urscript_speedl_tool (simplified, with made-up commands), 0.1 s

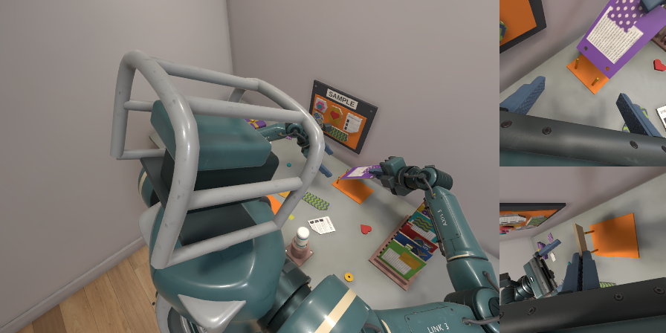R 392 638 544, -26 65 71, 43 74 -51, 4. L 273 690 646, 68 71 -18, -25 0 -97, 110. Base. Camera 774, -3 73 68, 100 4 0

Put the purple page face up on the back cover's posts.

right: speedl(in_tool([-0.013, -0.010, 0.064, 0.00, 0.03, -0.03]), a=5)
right: rq_move(254)
left: speedl(in_tool([0.000, 0.000, 0.000, 0.00, 0.00, 0.00]), a=5)
left: rq_move(0)
set_base([0.000, 0.000, 0.00])
